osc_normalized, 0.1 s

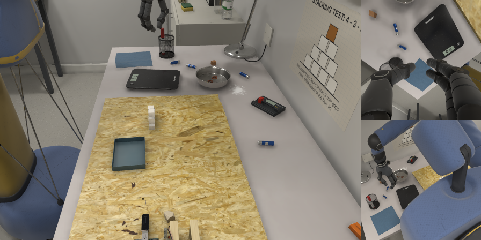R 635 106 208, -1 0 -100, -78 -63 1, 26, tips 0 -25 176, 15 23 178, -15 24 178. Base. Camera 603 -1125 613, 9 80 -60, 99 -11 0

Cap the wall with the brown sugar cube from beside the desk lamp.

[0.000, 0.000, 0.000, 0.000, 0.000, 0.000, 0.66, 0.000, 0.000, 0.000, 0.000, 0.000, 0.000, 0.000, 0.000, 0.000, -0.003, 0.097, 0.032]
